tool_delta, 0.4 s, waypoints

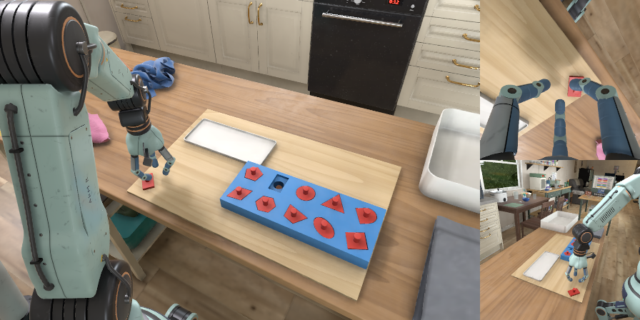R -286 654 621, 0 100 -1, -98 1 21, 36, tips 0 -26 146, 22 13 147, -22 13 147. Base. Camera 1526, -6 71 70, 100 8 0

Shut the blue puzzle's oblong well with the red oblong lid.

R496542508499500500501t500500500i500500500m500500500 B500500500
